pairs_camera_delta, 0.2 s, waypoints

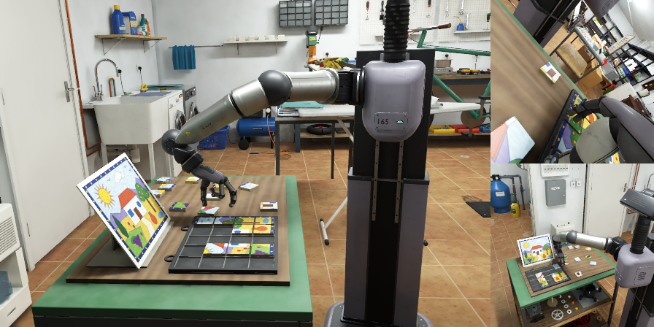R -74 106 1123, 9 96 25, 98 -4 -22, 63, tips 13 1 105, 20 77 105, 5 77 105, -8 34 55. Base. Camera 1266, -4 -96 -27

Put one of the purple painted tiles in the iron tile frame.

position x=-28 y=+2 z=+44 rotation rx=+1.0 ry=+2.2 rz=+3.2 grip=+1 thumb thumb_x=+0 thumb_y=+0 thumb_z=+0 index index_x=+0 index_y=+0 index_z=+0 middle middle_x=+0 middle_y=+0 middle_z=+0 ring ring_x=+0 ring_y=+0 ring_z=-1 | base forward=+0 left=+0 turn_left=+0.0
